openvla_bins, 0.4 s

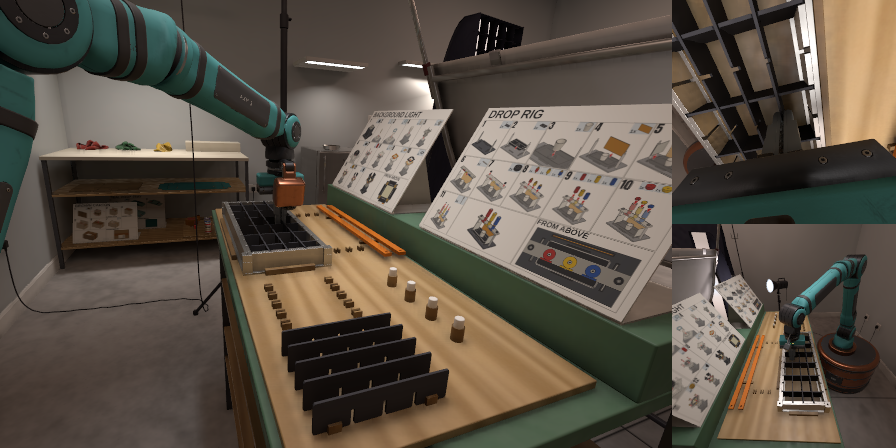R -144 -10 916, -4 96 28, 93 -6 36, 2. Camera 299, 5 -96 -27

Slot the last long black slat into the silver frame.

128 130 128 128 128 128 0
